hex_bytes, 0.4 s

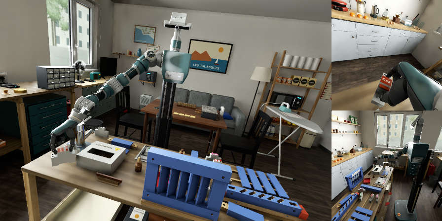R -401 442 635, 19 94 -27, -81 0 -58, 25, tips 15 19 124, 15 73 125, 6 44 65, -10 41 57, -22 41 52. Base. Camera 546, 4 29 96, 99 -14 0

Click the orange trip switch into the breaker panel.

9AF5564EC71580D6F7E4D8008008008008008008008077ED7F781A7EB7FE8067F1800800800
